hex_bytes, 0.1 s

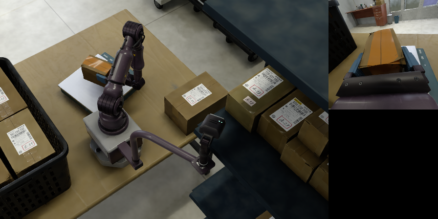R -300 1520 1319, -87 8 48, 48 0 88, 81. Camera 1693, -1 81 58, 100 2 0

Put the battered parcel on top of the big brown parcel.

8468736F671C80B7FA4CF
